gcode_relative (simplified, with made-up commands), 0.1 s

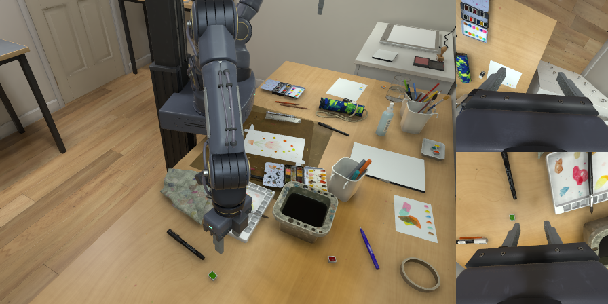R 243 -664 829, 0 0 -100, 46 89 0, 50. L 396 578 1063, 0 0 -100, 0 100 0, 110. Base. Camera 342 -1070 1438, -19 75 -63, 97 25 1

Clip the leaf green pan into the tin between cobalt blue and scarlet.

T1 G91 G1 X-6.1 Y-13.2 Z-10.2 A0.0 B0.0 C0.0 S35.9
